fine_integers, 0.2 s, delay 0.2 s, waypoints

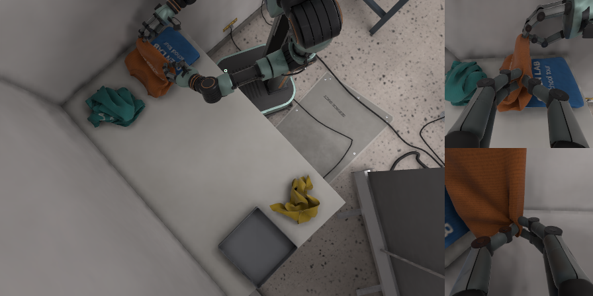R 493 -113 155, 90 39 -21, 19 10 98, 0, tips 0 -8 144, 12 6 147, -12 7 146. L 442 33 158, 49 -73 -47, -87 -45 -21, 0, tips 0 12 145, 12 -3 147, -12 -5 147. Base. Camera 396 510 1322, -4 -10 -99, -94 33 0
49261,-11307,15538,10918,16962,13554,0,0,-757,14415,1152,562,14719,-1151,707,14645,44190,3349,15815,19872,-13767,13477,0,0,1173,14511,1151,-336,14675,-1151,-453,14698,0,0,0

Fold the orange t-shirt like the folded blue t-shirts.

49370,-11359,15565,10892,16947,13657,0,0,1856,12809,1151,-1890,13300,-1151,-1494,13446,44155,3313,15803,19923,-13901,13534,0,0,-1669,12865,1152,1882,13361,-1152,1937,13355,-661,-279,0
